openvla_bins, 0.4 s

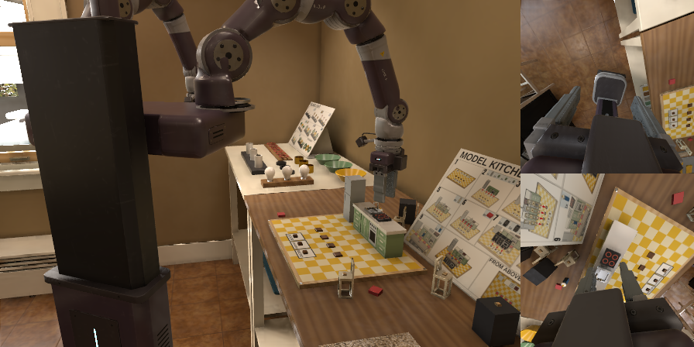R 331 57 989, 2 96 28, -71 21 -67, 45. L -213 -127 1301, 2 96 28, 94 8 -33, 94. Base. Camera 493, -2 -96 -28

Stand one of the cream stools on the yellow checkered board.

137 136 98 127 27 99 122 128 128 128 128 128 128 255 128 128 128
